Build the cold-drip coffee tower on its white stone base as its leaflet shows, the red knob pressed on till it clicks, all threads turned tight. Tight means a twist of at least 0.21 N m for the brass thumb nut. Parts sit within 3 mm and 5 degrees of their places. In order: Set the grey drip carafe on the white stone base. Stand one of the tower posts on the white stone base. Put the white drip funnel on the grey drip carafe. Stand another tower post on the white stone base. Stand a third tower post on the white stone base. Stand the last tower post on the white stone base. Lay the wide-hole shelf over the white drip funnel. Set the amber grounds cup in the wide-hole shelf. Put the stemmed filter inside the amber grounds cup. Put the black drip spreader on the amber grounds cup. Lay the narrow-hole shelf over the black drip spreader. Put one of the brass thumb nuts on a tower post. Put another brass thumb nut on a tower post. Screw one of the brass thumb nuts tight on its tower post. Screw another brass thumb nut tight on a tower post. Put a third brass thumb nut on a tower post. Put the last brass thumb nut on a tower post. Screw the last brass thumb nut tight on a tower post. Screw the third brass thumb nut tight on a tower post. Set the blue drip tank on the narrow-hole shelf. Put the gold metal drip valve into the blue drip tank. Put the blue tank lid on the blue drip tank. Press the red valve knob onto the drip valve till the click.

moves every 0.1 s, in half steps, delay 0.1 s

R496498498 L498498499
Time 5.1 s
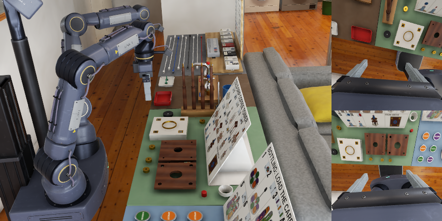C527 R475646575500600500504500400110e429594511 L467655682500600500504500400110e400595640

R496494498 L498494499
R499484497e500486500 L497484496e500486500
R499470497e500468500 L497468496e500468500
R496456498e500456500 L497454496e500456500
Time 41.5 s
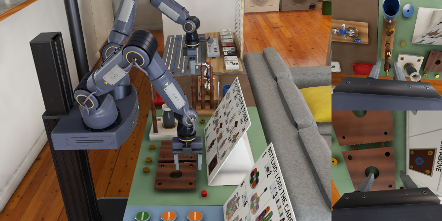C527 R508719552500600500600500492075e475590537 L523675685500600500492500400034e463570710

L498518499
hold
L497500501
L497498501500500500466
hold
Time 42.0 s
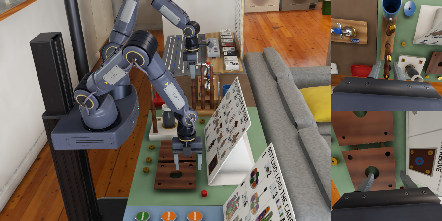C527 R508719552500600500600500492075e475590537 L523679685500600500492500400034e467572710

hold
hold
hold
hold
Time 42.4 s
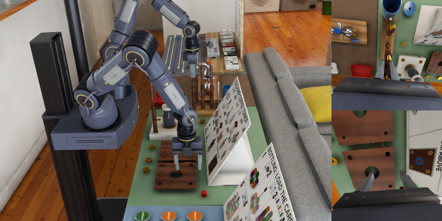C527 R508719552500600500600500492075e475590537 L523679685500600500492500400013e467572710

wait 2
L499480502
L498460499
L497452494
L492460486
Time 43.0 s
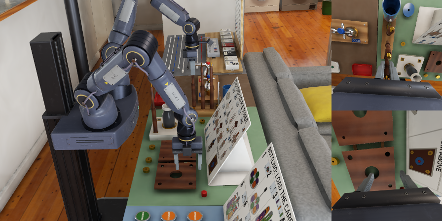C527 R508719552500600500600500492075e475590537 L523674685500600500492500400012e464570710

L485468462
L478474433
L472480407
L469488394500502500500
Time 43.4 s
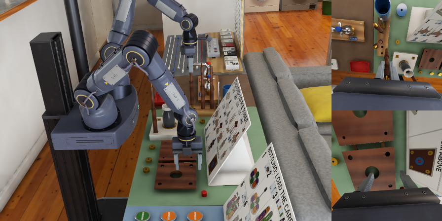C527 R508719552500600500600500492075e475590537 L520668675500600500492500400012e461568707

L467494390
L465498389
L457502387498502499500
L453506390
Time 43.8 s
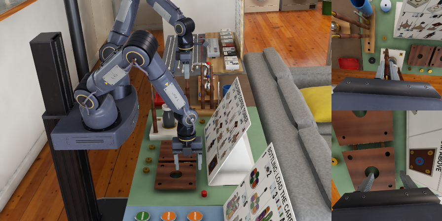C527 R508719552500600500600500492075e475590537 L514667652500600501491501400012e465568700

L453508394500502500500
L457510403e535510449
L466512424
L479510447497502501500
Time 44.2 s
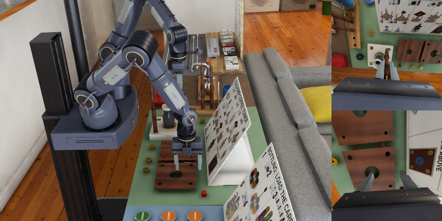C527 R508719552500600500600500492075e475590537 L505669631500600501490501401012e471569690

L488506473
hold
hold
hold
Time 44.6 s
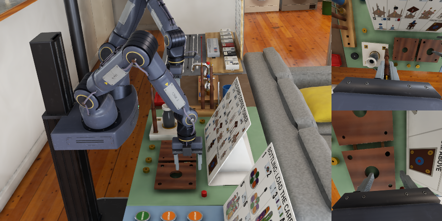C527 R508719552500600500600500492075e475590537 L503671626500600500489500401012e474570685

L499498502
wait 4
L500500512
L503504520
L503504524
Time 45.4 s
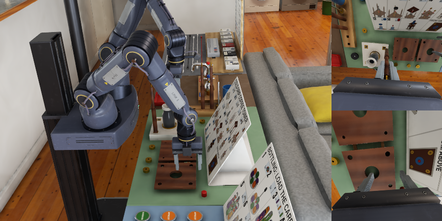C527 R508719552500600500600500492075e475590537 L503671626500600500489500401012e474570686

L502504522
L501508514
L501512507
L499514502
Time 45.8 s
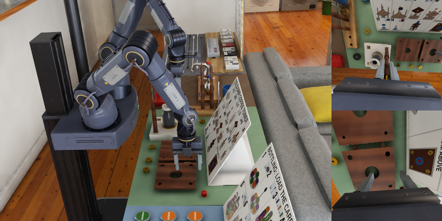C527 R508719552500600500600500492075e475590537 L504672630500600500489500401012e474570688

L497512501
L497506501
hold
hold
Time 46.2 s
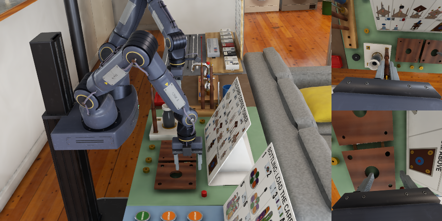C527 R508719552500600500600500492075e475590537 L504675630500600500489500401012e475570687

L499510502
L499520502
L499522502
L497516501501498498500
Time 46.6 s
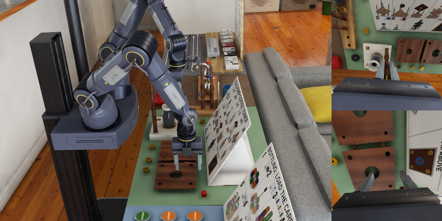C527 R508719552500600500600500492075e475590537 L504677630499600500489500401012e476571686

L497510501
hold
hold
hold
L499502502500500500515
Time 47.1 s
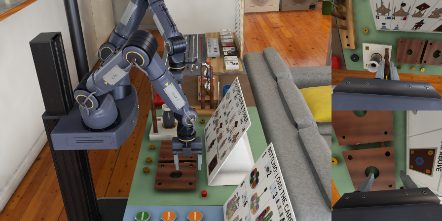C527 R508719552500600500600500492075e475590537 L504679630500600500490500401012e477571685

hold
hold
hold
hold
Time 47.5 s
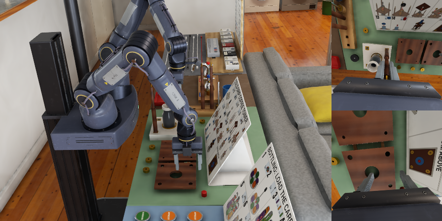C527 R508719552500600500600500492075e475591537 L504679630499600500490500401019e477572685

hold
L498490504
L499472502
L497448501
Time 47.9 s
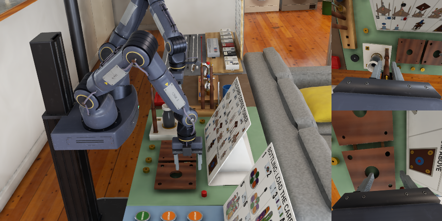C527 R508719552500600500600500492075e475590537 L504678630500600500490500401027e477571685

L497428501
L497420501
L499430502
L504442509500500500507
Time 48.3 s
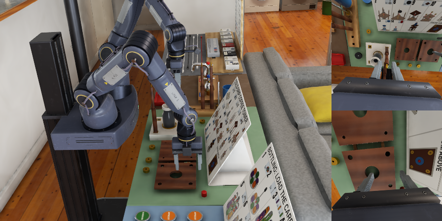C527 R508719552500600500600500492075e475590537 L504664630500600500490500401027e470568689

L511456522
L521468544
L534478567
L545488584
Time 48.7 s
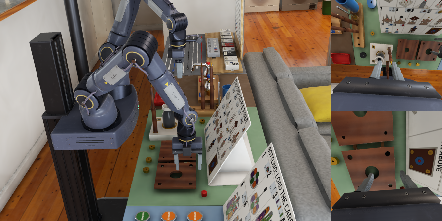C527 R508719552500600500600500492075e475590537 L507656636500600500490500401034e465566693

L552500593
L553508595500498500500
L553510595
L552506597
